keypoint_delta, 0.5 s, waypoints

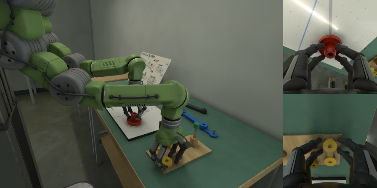R 100 436 448, 0 100 0, -88 0 -48, 40, tips 18 -28 147, 18 28 147, -18 28 147, -18 -28 147. L -29 404 712, -2 100 -7, 85 -2 -52, 29, tips 18 22 147, 18 -22 147, -18 -22 147, -18 22 147. Base. Camera 461, 1 38 93, 100 -2 0

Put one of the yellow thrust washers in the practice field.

R500500500473500485528500515t500516497i500480496m500480496r500520496 L500500500497500502504500498i500500500m500500500r500500500
